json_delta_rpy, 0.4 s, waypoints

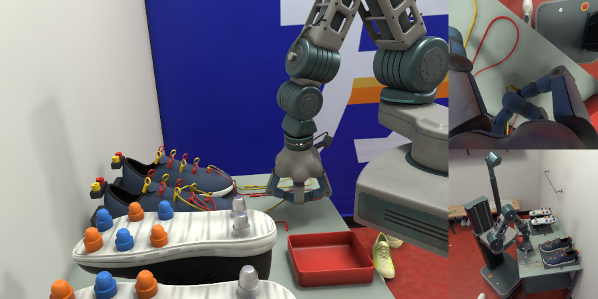R 316 132 21, 8 -9 -99, -64 76 -12, 84, tips 0 -126 135, 8 0 129, 0 -23 99, -8 0 129. Base. Camera -122 708 433, 72 -60 -34, -66 -75 -7

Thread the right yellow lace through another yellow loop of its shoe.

{"arm": {"position": {"x": -3.1, "y": 6.2, "z": -28.4}, "rotation": {"roll": 0.1, "pitch": -0.2, "yaw": 0.0}, "thumb": {"thumb_x": 0.0, "thumb_y": 0.8, "thumb_z": 0.9}, "index": {"index_x": -6.8, "index_y": 0.0, "index_z": -6.3}, "middle": {"middle_x": 0.0, "middle_y": 0.2, "middle_z": 0.3}, "ring": {"ring_x": 6.6, "ring_y": 0.0, "ring_z": -5.8}}, "base": {"forward": 0.0, "left": 0.0, "turn_left": 0.1}}
